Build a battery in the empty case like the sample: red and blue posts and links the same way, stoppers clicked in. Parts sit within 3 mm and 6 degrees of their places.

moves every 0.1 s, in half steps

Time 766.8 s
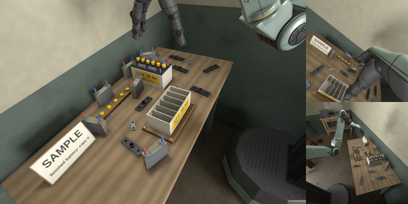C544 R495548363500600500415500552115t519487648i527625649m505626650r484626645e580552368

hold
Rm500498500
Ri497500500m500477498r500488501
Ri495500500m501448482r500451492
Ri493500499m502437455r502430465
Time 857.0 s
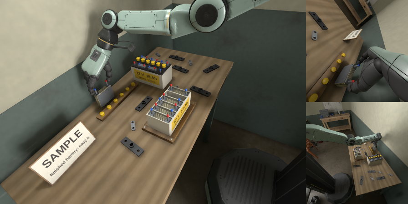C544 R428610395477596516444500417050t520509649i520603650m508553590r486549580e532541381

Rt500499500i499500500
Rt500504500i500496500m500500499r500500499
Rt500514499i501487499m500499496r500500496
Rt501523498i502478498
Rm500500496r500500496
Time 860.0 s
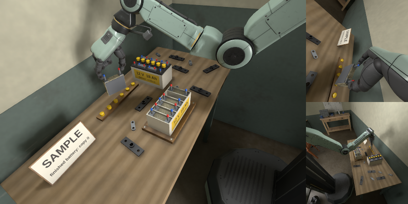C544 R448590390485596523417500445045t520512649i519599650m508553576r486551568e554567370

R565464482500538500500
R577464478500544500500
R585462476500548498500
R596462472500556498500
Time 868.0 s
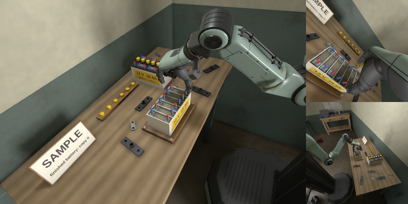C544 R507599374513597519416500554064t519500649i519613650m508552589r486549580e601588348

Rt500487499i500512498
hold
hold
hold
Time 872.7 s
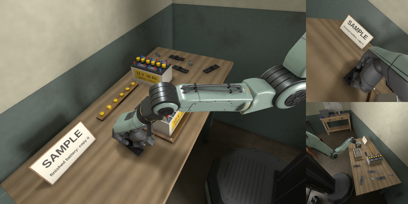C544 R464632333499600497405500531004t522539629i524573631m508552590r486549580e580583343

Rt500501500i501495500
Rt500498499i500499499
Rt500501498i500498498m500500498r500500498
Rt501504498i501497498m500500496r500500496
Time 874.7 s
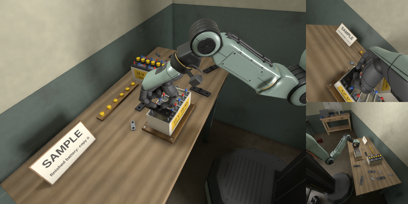C544 R491603350499600497402500522005t522538629i524570631m508554576r486551568e598588348

Rt500504499m500499503r500499503
Rm500499502
hold
hold
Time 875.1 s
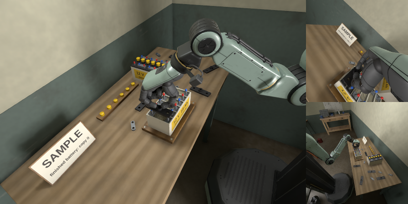C544 R491603350499600497402500522004t522538629i525569631m508553580r486550571e598588348

R500502500500498500500
R500504502500496500500
R500504502500496502500
R500504502500496502500
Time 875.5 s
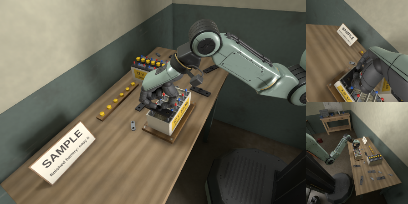C544 R491604350499600497402499520004t522538629i525569631m508553580r486550571e598588348

R500506500500496500500
R500510500
R500512500
R500512500
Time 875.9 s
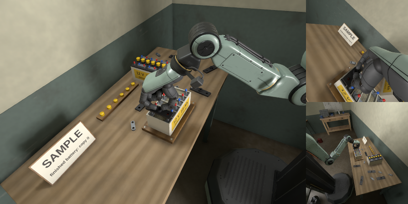C544 R491606350499600496402499518004t522538629i525569631m508553580r486550571e599588348

R500510498
R500510498
R500512500
R500512500
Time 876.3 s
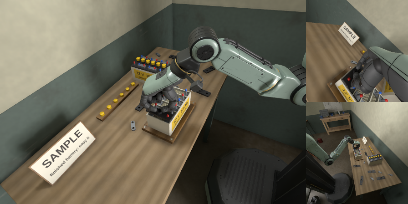C544 R491608350499600497402499518004t522538629i525569631m508553580r486550571e600588348

R500510500
R500510500
R500512500
R500512500
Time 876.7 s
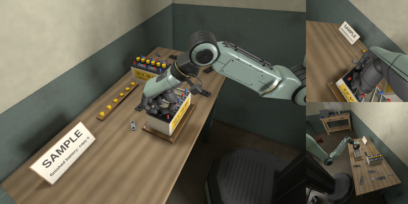C544 R491611350499600496402499518004t522538629i525569631m508553580r486550571e601588348

R500508500
Rt500504498m500500501
Rt500505498m500501500
Ri500495498m500501499r500500499
Rt501506497i501495498m500501497r500501498
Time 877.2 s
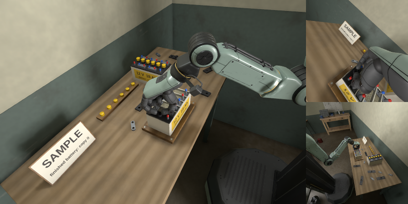C544 R491611350499600496402499518004t522538629i524569631m508554579r486550571e601588348

R502504500498500500500t500503499i500497499m500500499r500500499
R502502500t501500500i501500500m500499501r500500501
R500500500498500502500t500499500i500501500m500499502
R500500500
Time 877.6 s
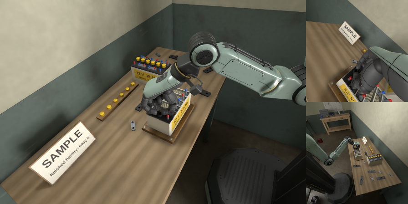C544 R491612350498600495402499518005t523538629i525570631m508553580r486551571e602588348

Rt500498500i500502500
Rt500497500i500502500
Rt500495500i500504500
Rt499497500i499501500
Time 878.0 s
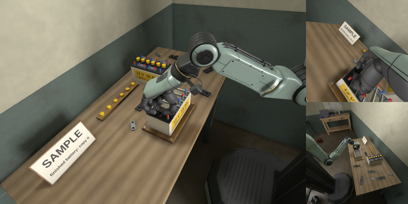C544 R491612350498600495402499518010t523534629i524573631m508553580r486551571e602588348

R502486502t499495500i499504500m500500501r500499501
R503468503t499495500i499505500m500500505r500498504
R517458518500496500500t500498500m500500507r500499506
R538454541500490498500t500502500m500500506r500499506
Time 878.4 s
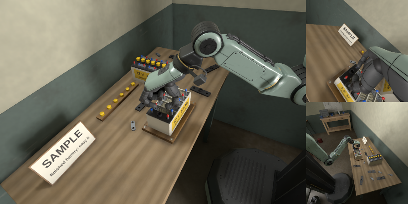C544 R494605353498600495401499516016t522530629i523578631m508553586r486549576e601588348

R558464564500486498500t500504500m500500504r500500504
R569480577500482498500
R574496580500482498500m500500502r500500501
R571504577500482498500r500500501
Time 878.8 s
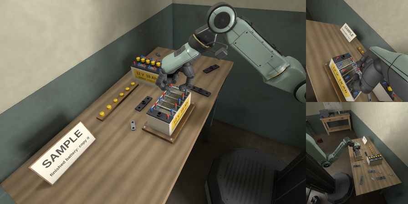C544 R509601369499600495400499503013t522534629i523578631m508552589r486549579e607589349

R569510575502482498500
R569518575502482498500
R571526575500484498500
R571536575500484498500
